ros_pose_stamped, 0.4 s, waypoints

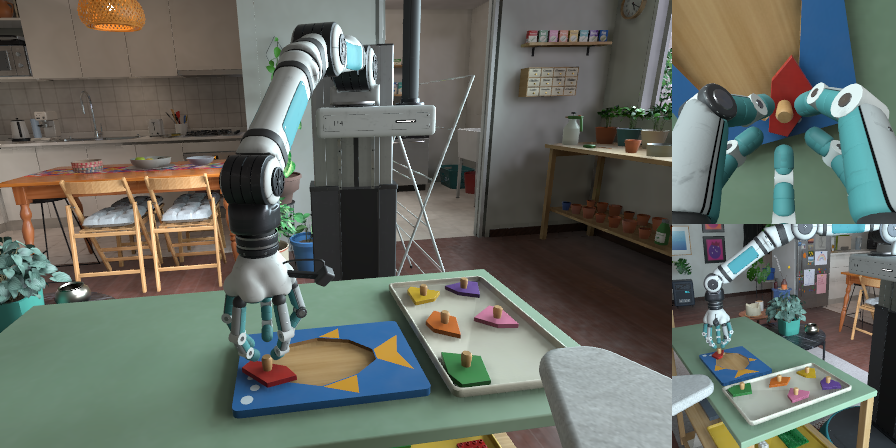R 744 -185 69, 0 0 -100, 38 -92 0, 38, tips 0 -26 147, 26 -8 146, 16 22 146, -16 22 147, -25 -8 147. Base. Camera 1299 -79 416, -96 1 -28, 2 100 -3
pose: {position: {x: 0.7442, y: -0.1853, z: 0.0689}, orientation: {x: 0.981, y: 0.196, z: -0.001, w: 0.001}}
gripper: {position: 0.0375}
thumb: {thumb_x: 0.0000, thumb_y: -0.0262, thumb_z: 0.1468}
index: {index_x: 0.0263, index_y: -0.0085, index_z: 0.1464}
middle: {middle_x: 0.0159, middle_y: 0.0217, middle_z: 0.1465}
ring: {ring_x: -0.0160, ring_y: 0.0220, ring_z: 0.1465}
little: {little_x: -0.0253, little_y: -0.0082, little_z: 0.1468}
base: {forward: 0.0000, left: 0.0000, turn_left: 0.000}

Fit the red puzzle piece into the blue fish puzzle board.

pose: {position: {x: 0.7442, y: -0.1849, z: 0.0428}, orientation: {x: 0.981, y: 0.196, z: 0.000, w: 0.001}}
gripper: {position: 0.0209}
thumb: {thumb_x: 0.0000, thumb_y: -0.0179, thumb_z: 0.1468}
index: {index_x: 0.0172, index_y: -0.0054, index_z: 0.1464}
middle: {middle_x: 0.0103, middle_y: 0.0141, middle_z: 0.1465}
ring: {ring_x: -0.0100, ring_y: 0.0139, ring_z: 0.1466}
little: {little_x: -0.0173, little_y: -0.0056, little_z: 0.1468}
base: {forward: 0.0000, left: -0.0002, turn_left: 0.000}
